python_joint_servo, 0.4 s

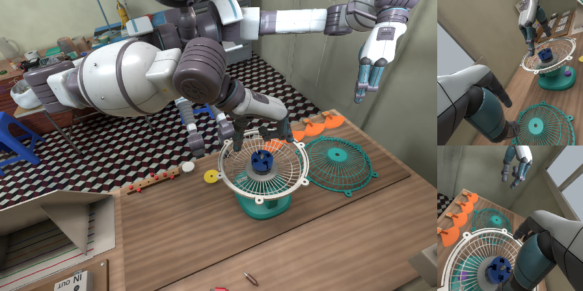R joints 142 32 -90 84 116 -65 -25, 813 5 1047, 2 -1 -100, 25 97 0, 77, tips 22 -7 153, 22 127 154, 8 54 93. L joints 117 64 -54 99 99 -71 -11, 779 320 1061, 12 -12 -98, -69 70 -17, 19, tips 21 -31 153, 22 -86 155, 9 -54 93. Torso joints 272. Base. Camera 1143 -180 1454, -67 14 -73, 35 93 -13
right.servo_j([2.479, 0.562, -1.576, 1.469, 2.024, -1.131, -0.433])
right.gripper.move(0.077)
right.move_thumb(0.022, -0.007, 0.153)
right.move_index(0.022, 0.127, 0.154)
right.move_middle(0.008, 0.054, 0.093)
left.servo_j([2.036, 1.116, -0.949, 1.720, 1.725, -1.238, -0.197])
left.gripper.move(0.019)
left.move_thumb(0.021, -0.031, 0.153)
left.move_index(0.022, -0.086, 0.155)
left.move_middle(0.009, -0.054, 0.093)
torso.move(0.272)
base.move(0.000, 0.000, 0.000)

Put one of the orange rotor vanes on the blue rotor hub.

right.servo_j([2.503, 0.555, -1.579, 1.609, 2.024, -1.088, -0.351])
right.gripper.move(0.053)
right.move_thumb(0.022, 0.011, 0.153)
right.move_index(0.022, 0.109, 0.155)
left.servo_j([2.038, 1.116, -0.948, 1.720, 1.725, -1.240, -0.197])
torso.move(0.271)
